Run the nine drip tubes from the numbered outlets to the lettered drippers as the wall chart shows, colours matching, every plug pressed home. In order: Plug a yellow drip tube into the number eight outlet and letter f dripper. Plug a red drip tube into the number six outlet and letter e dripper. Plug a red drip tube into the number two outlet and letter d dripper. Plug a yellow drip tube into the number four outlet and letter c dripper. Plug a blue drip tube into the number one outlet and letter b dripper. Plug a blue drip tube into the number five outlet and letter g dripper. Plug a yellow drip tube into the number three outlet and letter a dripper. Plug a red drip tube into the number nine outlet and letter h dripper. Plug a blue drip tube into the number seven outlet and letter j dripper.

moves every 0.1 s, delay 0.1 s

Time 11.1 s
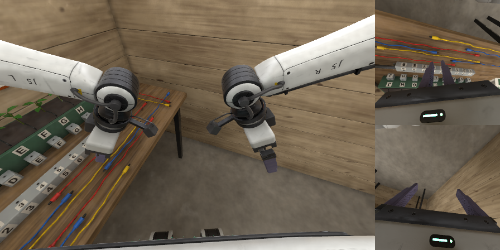C548 R560589305553585503495500600128e590498287 L434589298447585498504500400023e403504279

B559500501
B554500501
B546500500
B536500500
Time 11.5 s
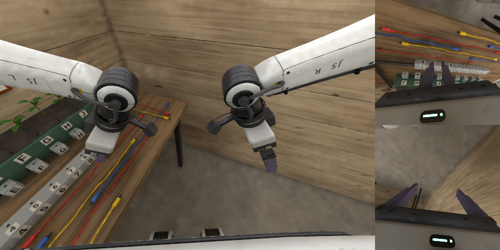C548 R560590304553585502495500600128e590498287 L434590298447585497504500400023e403504280

B525500500
B513500500
B503500503
B499500510
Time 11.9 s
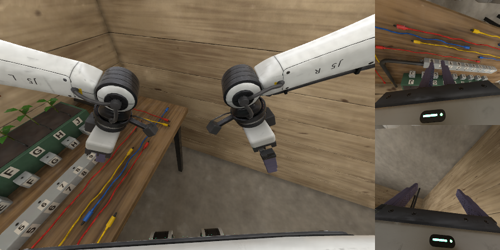C548 R560590304553585502495500600128e590498290 L434589298447585497505500400023e403504282

B499500520
B500500530
L499500500 B500500539
R499500500 B500500547
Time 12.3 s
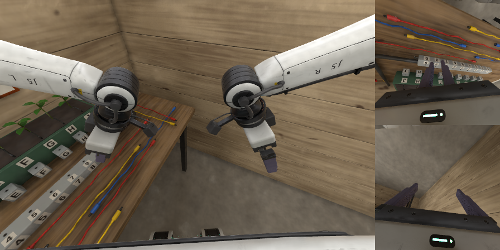C548 R560589305553585503495500600128e590498290 L434589298447585498504500400023e403504283

L499500499500499500500 B501500554
B501500561
B500500567
B500500571
